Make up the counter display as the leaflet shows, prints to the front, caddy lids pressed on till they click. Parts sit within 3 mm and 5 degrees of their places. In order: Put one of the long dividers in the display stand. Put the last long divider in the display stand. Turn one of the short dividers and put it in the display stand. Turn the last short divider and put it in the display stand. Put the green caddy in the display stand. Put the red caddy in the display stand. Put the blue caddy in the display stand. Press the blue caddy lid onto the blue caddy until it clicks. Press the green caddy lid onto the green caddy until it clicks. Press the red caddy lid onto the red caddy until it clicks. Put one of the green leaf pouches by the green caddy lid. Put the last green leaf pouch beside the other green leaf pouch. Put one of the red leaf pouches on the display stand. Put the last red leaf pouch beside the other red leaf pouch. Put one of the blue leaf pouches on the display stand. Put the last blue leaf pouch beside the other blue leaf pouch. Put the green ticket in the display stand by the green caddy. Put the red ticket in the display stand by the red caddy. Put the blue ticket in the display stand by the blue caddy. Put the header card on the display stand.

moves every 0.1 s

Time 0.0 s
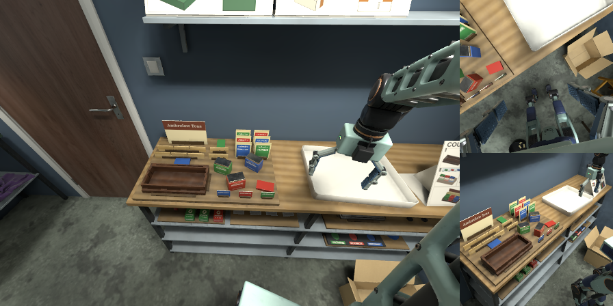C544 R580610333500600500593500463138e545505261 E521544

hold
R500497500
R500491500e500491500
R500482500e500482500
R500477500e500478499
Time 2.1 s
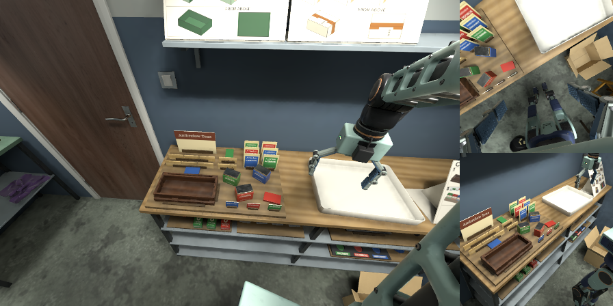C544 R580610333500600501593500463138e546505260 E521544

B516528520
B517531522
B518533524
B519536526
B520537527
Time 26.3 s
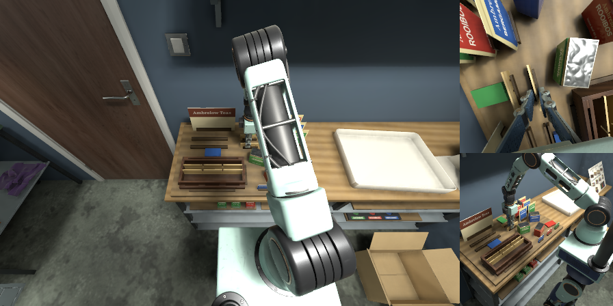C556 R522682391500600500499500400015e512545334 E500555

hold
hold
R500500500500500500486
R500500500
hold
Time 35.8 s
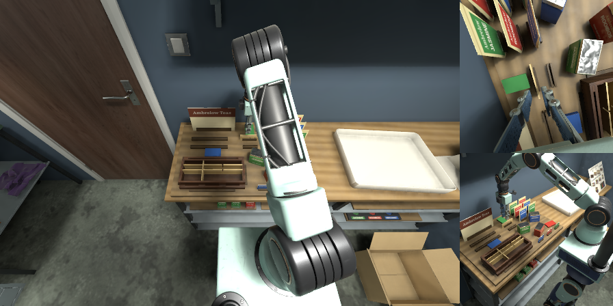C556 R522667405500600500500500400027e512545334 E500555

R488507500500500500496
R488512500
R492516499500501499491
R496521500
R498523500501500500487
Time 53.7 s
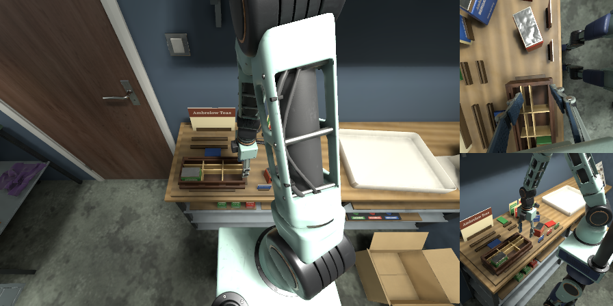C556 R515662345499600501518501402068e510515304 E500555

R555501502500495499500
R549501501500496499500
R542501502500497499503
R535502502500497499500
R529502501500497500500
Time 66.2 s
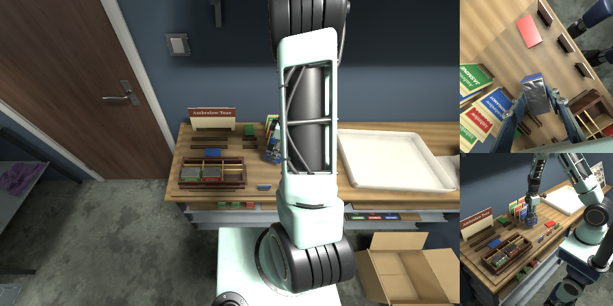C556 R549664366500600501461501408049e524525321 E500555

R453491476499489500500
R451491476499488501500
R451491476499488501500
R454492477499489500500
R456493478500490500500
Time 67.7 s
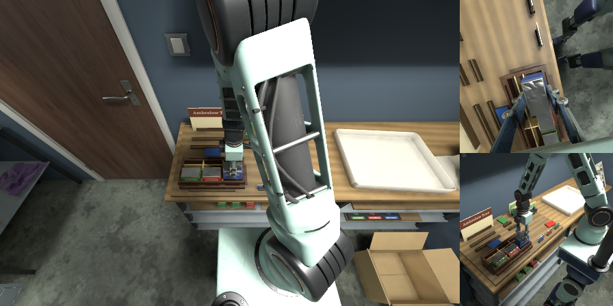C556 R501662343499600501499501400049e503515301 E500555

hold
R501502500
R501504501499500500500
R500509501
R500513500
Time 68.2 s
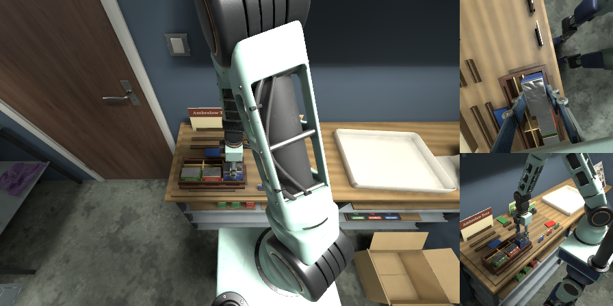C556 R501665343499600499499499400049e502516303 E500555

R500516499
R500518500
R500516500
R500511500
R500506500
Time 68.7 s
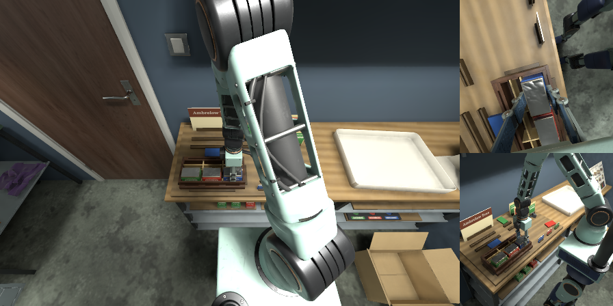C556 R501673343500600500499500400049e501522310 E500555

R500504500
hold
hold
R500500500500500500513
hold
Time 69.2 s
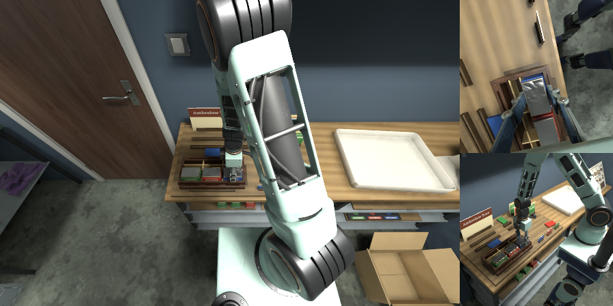C556 R501674343500600500499500400055e501522311 E500555

hold
hold
hold
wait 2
R500490500
R499478501500499500503
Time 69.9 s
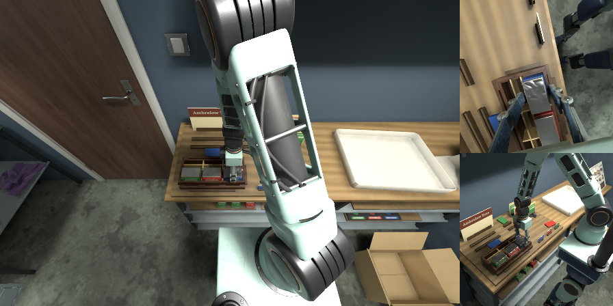C556 R501672343500600500499500400062e502521309 E500555

R496469506500493500500
R492468512500486500507
R488478519500479500500
R486492522500474499507
R484502525500471499500
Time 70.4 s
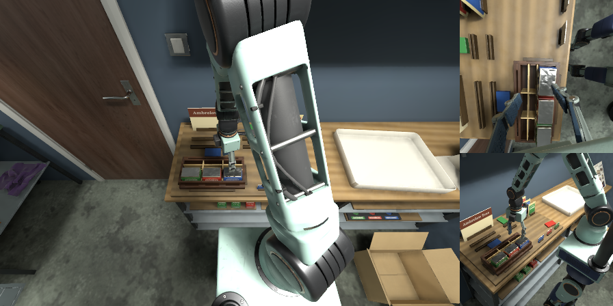C556 R496659352500600500534500406078e502516303 E500555

R483507526500470500507
R482510527500468500500
R481513529500467500508
R482514528500467501500
R482514528500467501507
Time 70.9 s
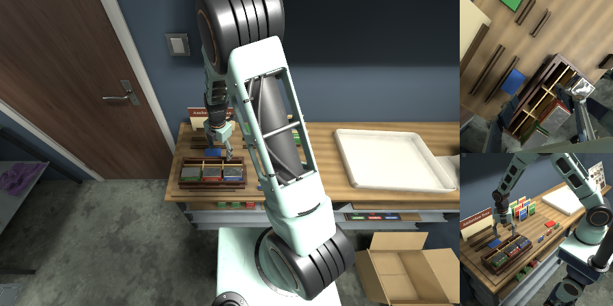C556 R486666367500600499583499444093e501526314 E500555

R482515527501469501500
R482517526501470501506
R484521524501471500500
R486524522501474500500
R490525515501483501500
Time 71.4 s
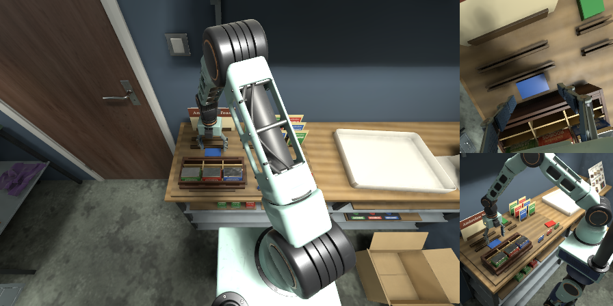C556 R477677380501600500600499494102e500540327 E500555

R495522508501490501500
R498513503
hold
R500500500500500500500
hold
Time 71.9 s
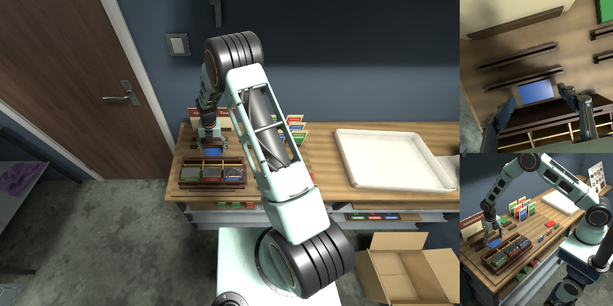C556 R476682382500600500600500500102e500545330 E500555

hold
R500507500500500500489
R499512501501500500470
R499510501
R500503500
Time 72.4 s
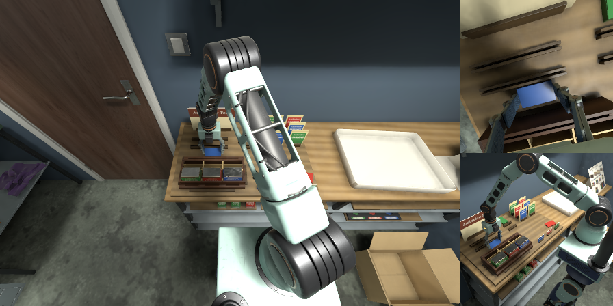C556 R476685382500600501600500500083e499547331 E500555

hold
hold
hold
R500490500
R501478499
R504469494
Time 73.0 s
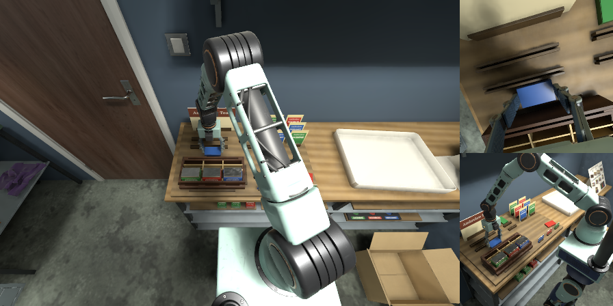C556 R476680382500600501600500500082e500544329 E500555

R508465488499500500500
R513467480498500501500
R519471472497500501500
R524480465497500501500
R527486461497501501500
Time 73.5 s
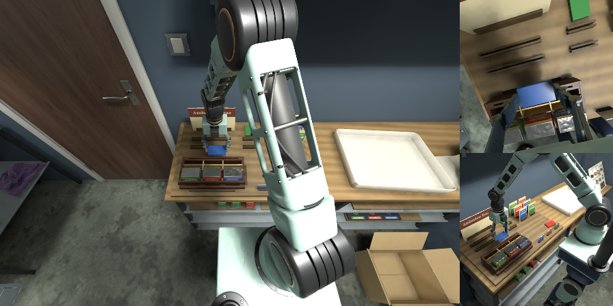C556 R485664369499600499600501500082e508527319 E500555

R526492462497501501500
R523495467497500501500
R519497471
R516498476498500501500
R514499480498500501500
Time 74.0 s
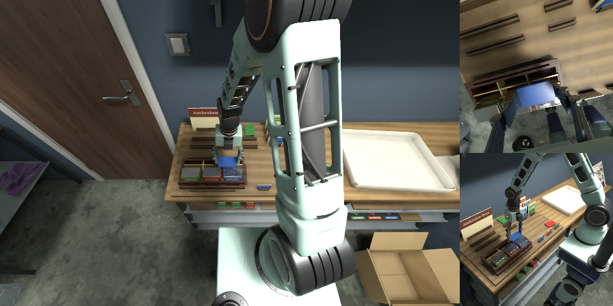C556 R497662352496600496600504499082e517518311 E500555

R512500482
R510503484498500500500
R509505486
R506504492
hold
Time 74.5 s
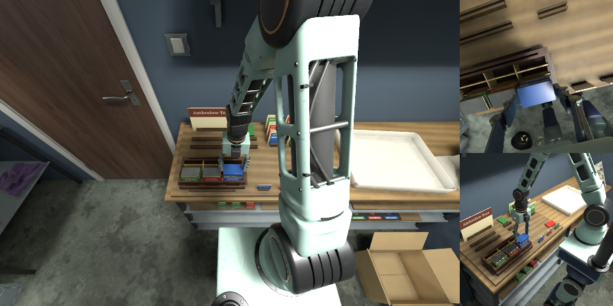C556 R502663344496600494600504499082e520516310 E500555

hold
hold
R500501501501500500500
R500503500503500500500
R500504500503500500500
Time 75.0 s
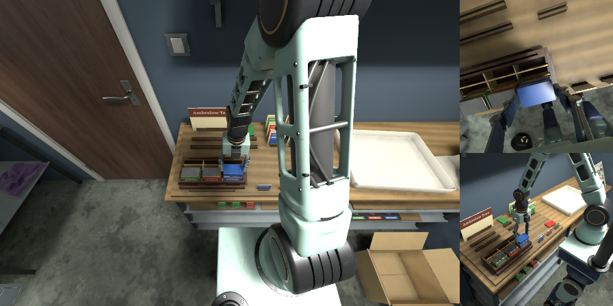C556 R502664344496600495600504499082e519516310 E500555

R500505500
R499504499
R498502498
R498501498
R499503499
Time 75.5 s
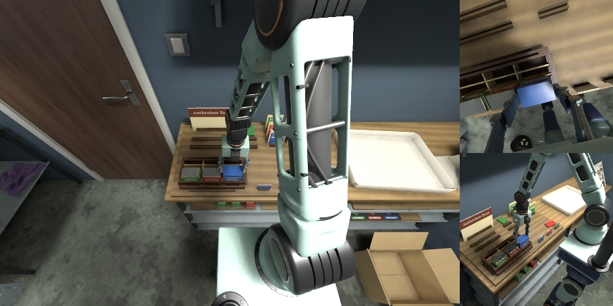C556 R501665343496600497600504499082e518517310 E500555

R500504500502500499500
R500504500505500497500
R500504499506500497500
R500505499504500498500
R500505500502500499500
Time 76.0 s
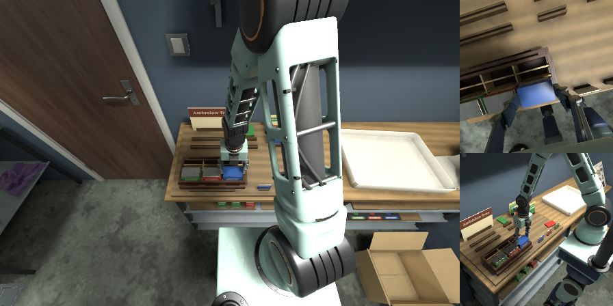C556 R501667343499600503600501499082e513517309 E500555

R500507500
R500509500
R501508500500500500500
hold
hold
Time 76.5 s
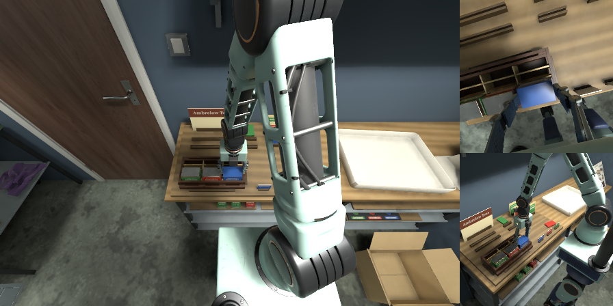C556 R501668344499600505600501499082e512517310 E500555

R500504500
R500501501500500500510
R500500501500500500505
hold
hold
hold
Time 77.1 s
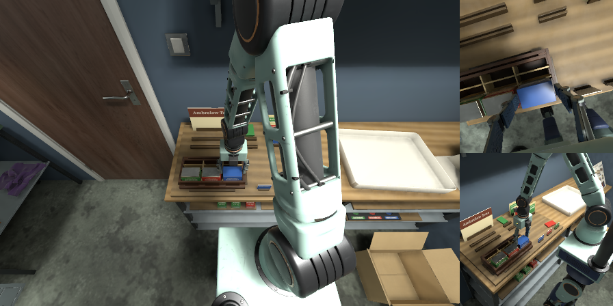C556 R501668343499600505600501499087e512517309 E500555

hold
R501493504
R503486510
R506488518
R508495525499500500496
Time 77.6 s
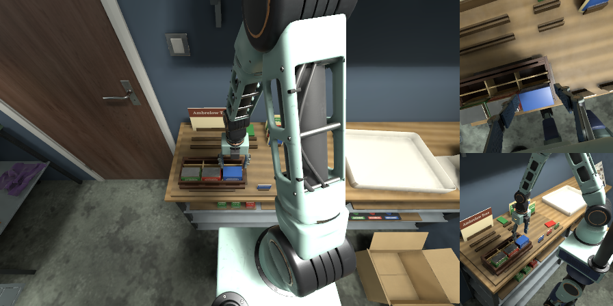C556 R502664348499600505600501499088e515516308 E500555

R510501532
R512503538500500500496
R515506543500500500500
R516508546
R516509548500499500500
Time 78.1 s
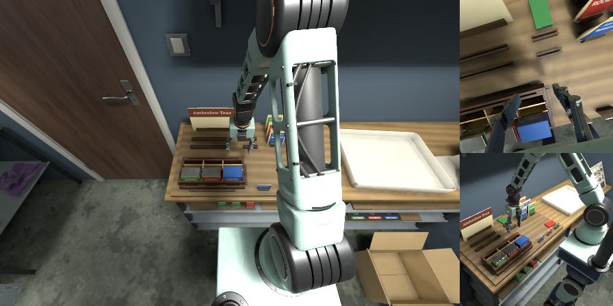C556 R510666371499600503600501500081e520523319 E500555

R516509550500499500495
R516509549
R516508549500500499500
R515508548
R516509548500500500496
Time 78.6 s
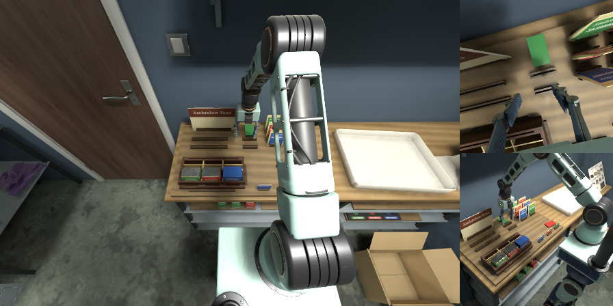C556 R519671398500600501600500500075e525539333 E500555

R516509547
R514509543
R511510536
R509513530501500499500
R507516522
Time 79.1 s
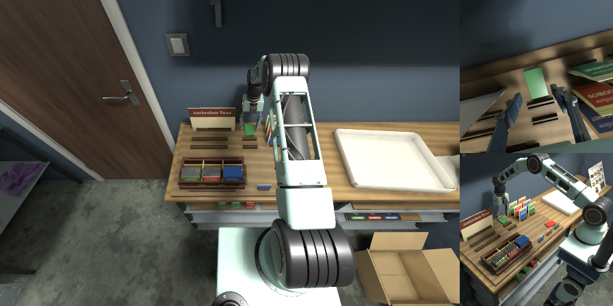C556 R526677418500600500600500501072e529560343 E500555

R504517514
R502511507
hold
hold
hold
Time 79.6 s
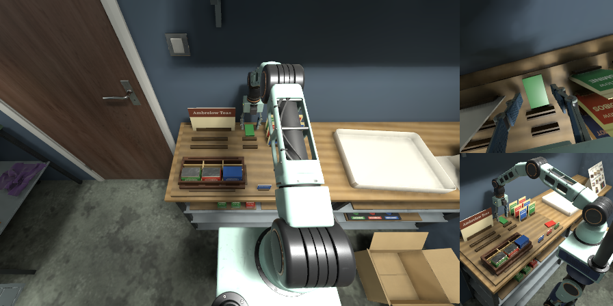C556 R527681421501600501600499500072e530566345 E500555

R499509499500500501486
R499517499
R499514499
hold
hold
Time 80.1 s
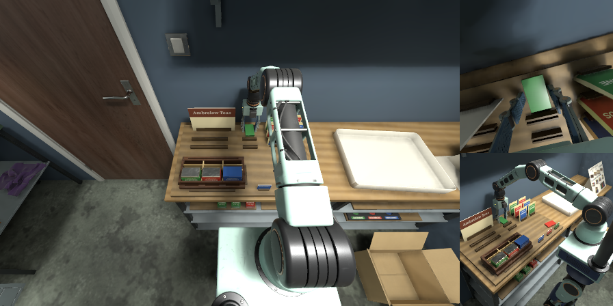C556 R527686421500600501600500500058e530570346 E500555

R501500500500500500482
hold
R500500500
hold
hold
hold
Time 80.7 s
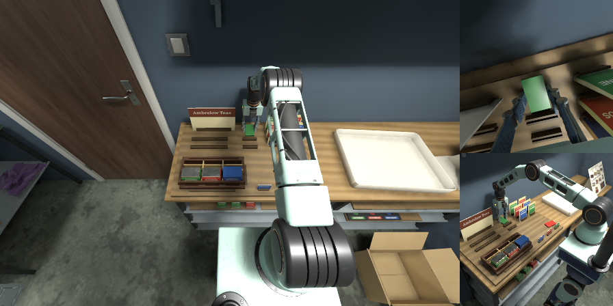C556 R527686421500600500600500500049e530570346 E500555

R497489498500501500500
R494478494500504500500
R487475485500509500500
R479479476499514500500
R473483471498517500500
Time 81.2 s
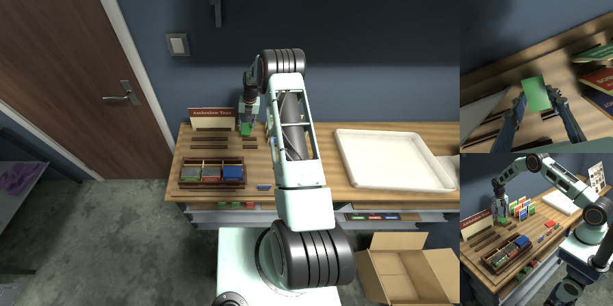C556 R519675413499600501599501484049e526557342 E500555

R470487468498518501500
R467490464498520501500
R465491461498522500500
R463491460497524500500
R462491459497525500500
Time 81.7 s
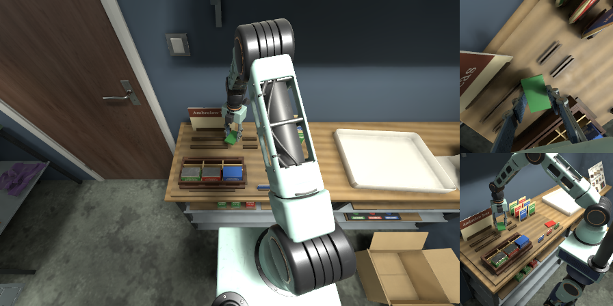C556 R500670392498600498584501445049e513541332 E500555

R462492458498524500500
R462492458498524500500
R463492459497524500500
R463492459497524499500
R462493458497524499500
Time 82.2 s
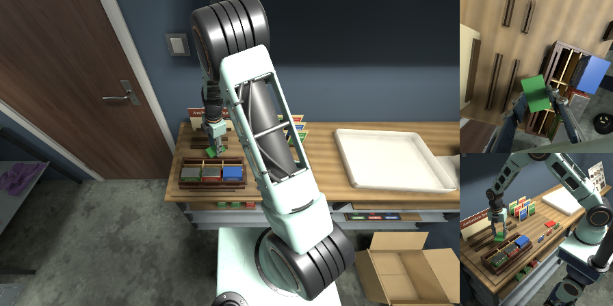C556 R479666369497600496550498414049e498531318 E500555

R463493459498523499500
R467493464498521500500
R471494469498518500500
R477496475498515500500
R481498479498513499500
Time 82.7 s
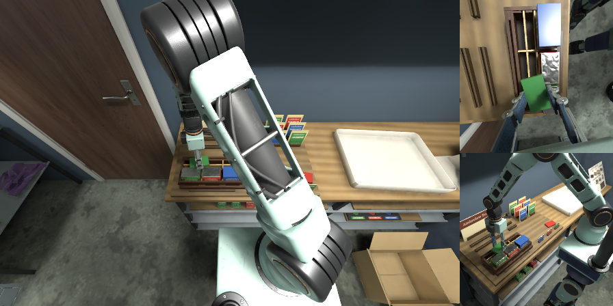C556 R463663352496600494517495402049e488526305 E500555

R483498482499511499500
R484500483499509500500
R486503484499508500500
R488505487499508500500
R493503492
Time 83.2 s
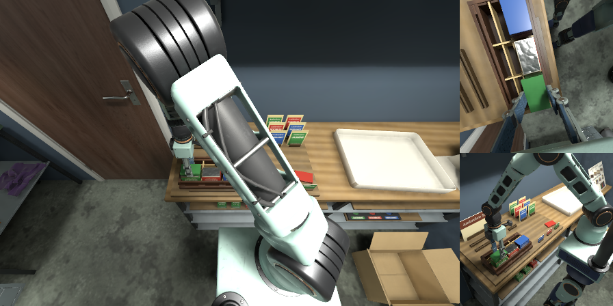C556 R455664344495600493500493400049e483526300 E500555

R498501498
hold
R500500500
hold
R500502500500500499500
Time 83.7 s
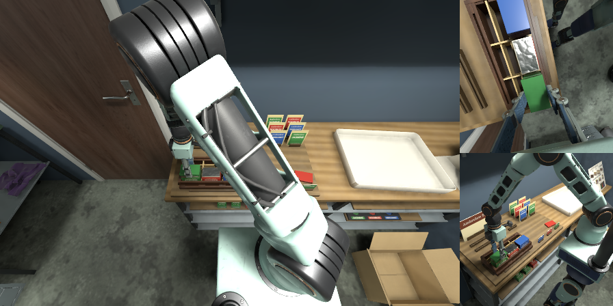C556 R455664343495600493500493400049e482526299 E500555

R500504501500500498500
R499505501
R499505500
R499503499
R499501498
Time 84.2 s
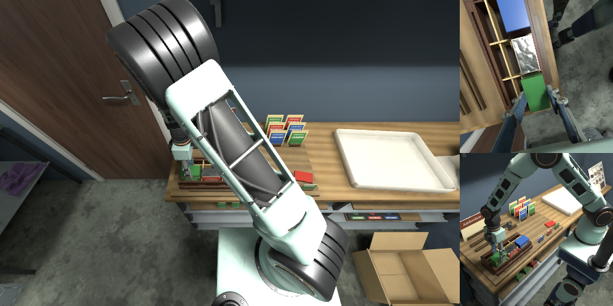C556 R455666343497600493500493400049e480527300 E500555

R499502498
R499503499501500499500
R500504500503500498500
R500504500506500497500
R500505499505500497500
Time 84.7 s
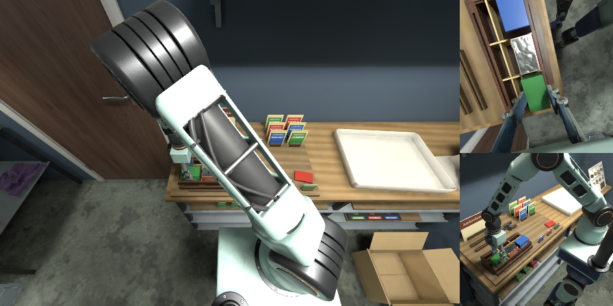C556 R454668343500600498500498400049e478528297 E500555

R500505499503500498500
R501506500
R501508500500500499500
R501509500
hold
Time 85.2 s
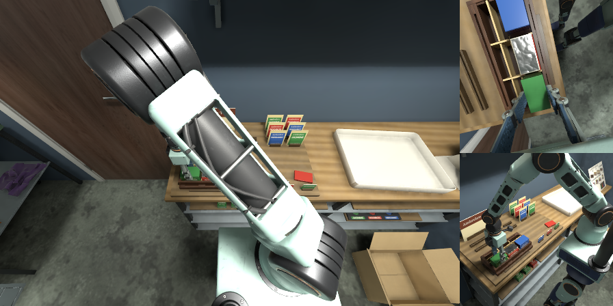C556 R454669343501600500500500400049e475529296 E500555

hold
R501508500
hold
R500506500
R500502500
R500500500500500500513
hold
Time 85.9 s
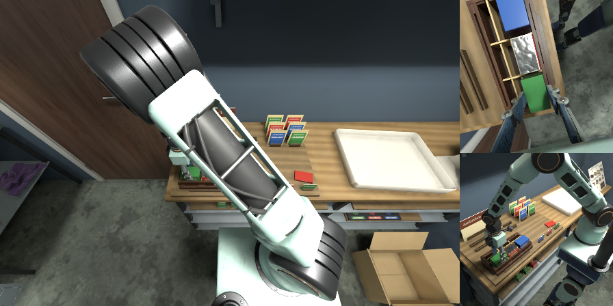C556 R455669343501600500500500400055e476528295 E500555

hold
hold
hold
hold
R502489500
R506479500
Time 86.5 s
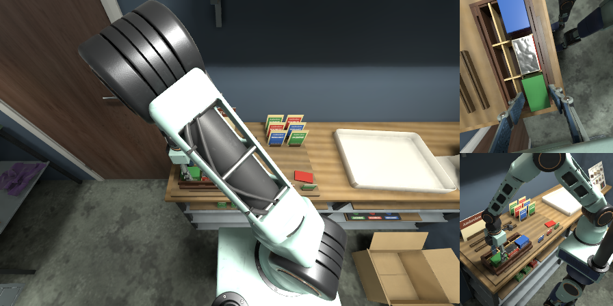C556 R455666343501600501500501400062e477527295 E500555

R518478500500501500500
R529483501500502500500
R537490501500502500500
R541495501500502500500
R544499501499502500500
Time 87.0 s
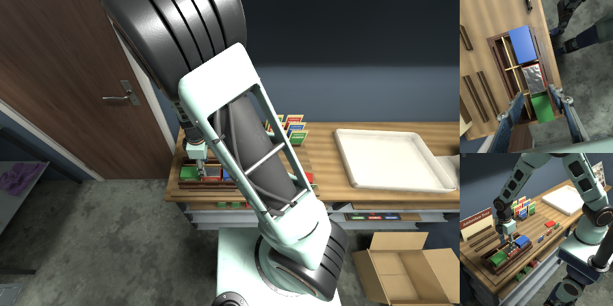C556 R473659343501600501497501400062e487519293 E500555

R548501502499502500500
R552503501500503499500
R553504501500503499500
R554504501500503500500
R555504502500503500500
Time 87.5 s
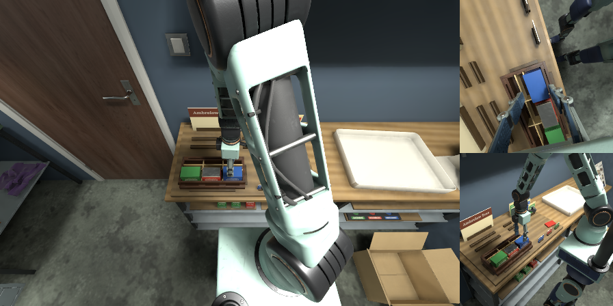C556 R502661344500600501492501400062e501515299 E500555

R554504501
R553505501500502499497
R554505501500503500500
R554504502500503500500
R555504502500503499500
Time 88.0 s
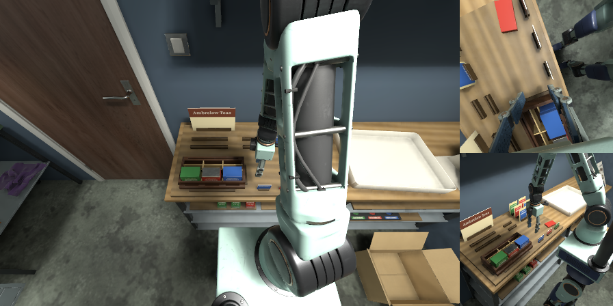C556 R532663344500600501487501401059e518514307 E500555

R554504501500503499500
R553504501500503500500
R554504501500503500500
R554506501e534507509
R551508502500502499500e534509509
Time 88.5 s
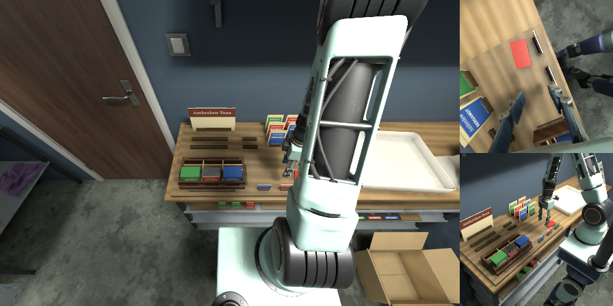C556 R562666345500600500482500402059e537517312 E500555

R549510501500503499500e532512510
R546513501500503500500
R541519501
R536524501500502499500
R523525501
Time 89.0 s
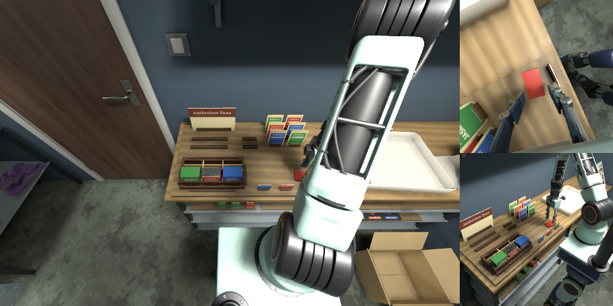C556 R584676345500600500478500402059e554526319 E500555

R512523500
R504514500
R501504500501500500500
hold
hold
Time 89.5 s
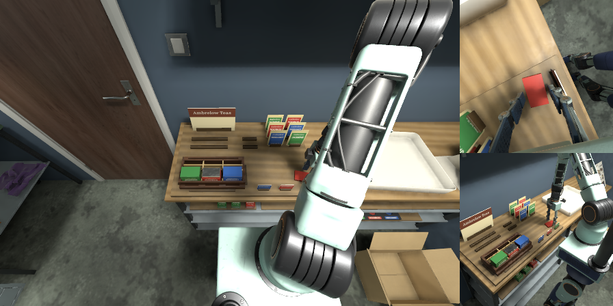C556 R586681345500600500478500403059e559531321 E500555

R500510501
R500518501500500500481
R500514500
R500504500
hold
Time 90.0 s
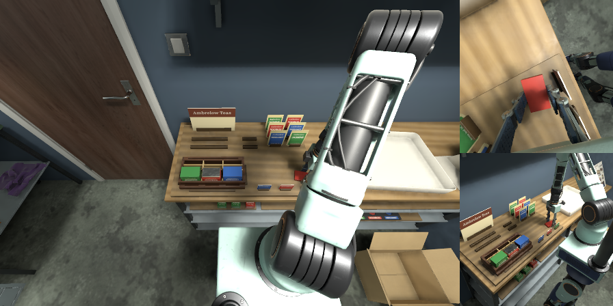C556 R586686346500600500478500403050e561535324 E500555

hold
hold
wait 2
R496490500
R490481500
R481479500500499500500
